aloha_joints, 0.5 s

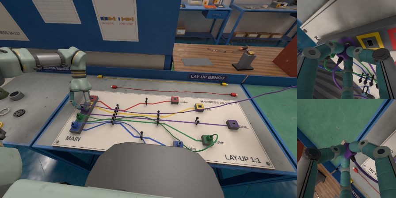R joints 151 59 -139 106 -144 139 65, 408 -520 1120, 0 -56 -83, 0 83 -56, 10, tips 0 -9 144, 15 5 144, -13 5 145. L joints 104 49 -123 82 -101 120 -15, 413 370 882, -54 -4 -84, 84 -2 -54, 9, tips 0 8 142, 14 -5 144, -14 -4 145. Torso joints 308. Base. Camera 103 7 1341, 66 7 -75, 10 -99 0
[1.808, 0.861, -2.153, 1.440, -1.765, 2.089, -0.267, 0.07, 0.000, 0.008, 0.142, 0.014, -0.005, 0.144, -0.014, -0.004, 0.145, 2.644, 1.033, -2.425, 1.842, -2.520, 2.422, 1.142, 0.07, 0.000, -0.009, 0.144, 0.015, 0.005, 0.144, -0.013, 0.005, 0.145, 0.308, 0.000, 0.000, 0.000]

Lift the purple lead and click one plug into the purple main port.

[1.836, 0.926, -2.107, 1.551, -1.799, 2.011, -0.155, 0.10, 0.000, 0.011, 0.142, 0.015, -0.006, 0.144, -0.015, -0.005, 0.145, 2.648, 1.034, -2.426, 1.844, -2.520, 2.423, 1.141, 0.00, 0.000, -0.007, 0.142, -0.009, -0.001, 0.130, 0.010, -0.001, 0.131, 0.308, 0.000, 0.000, 0.000]
